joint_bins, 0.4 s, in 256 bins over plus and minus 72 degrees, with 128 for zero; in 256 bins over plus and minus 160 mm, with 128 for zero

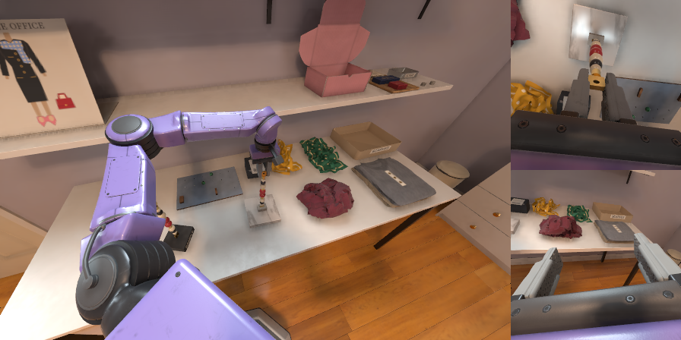R joints 3 10 -103 127 46 140 -119, 317 -460 1159, 84 53 -12, 53 -76 38, 94. L joints 116 56 66 101 71 103 -123, 510 272 1079, 0 0 -100, -74 67 0, 21. Torso joints 825. Head 34 45. Camera 118 45 1543, 59 40 -71, 56 -83 0

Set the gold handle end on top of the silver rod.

128 128 128 128 128 128 128 255 129 128 127 128 129 127 78 0 128 128 128
